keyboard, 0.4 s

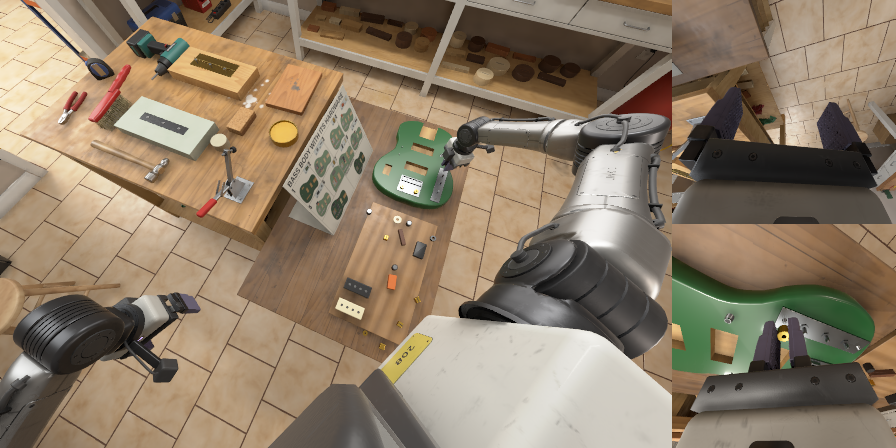R 430 726 505, 0 100 0, 21 0 -98, 14. L -338 493 -31, 0 100 0, -75 0 -66, 94. Base. Camera 807, 0 94 34, 100 0 0

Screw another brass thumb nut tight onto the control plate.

R> f5 s1 x14
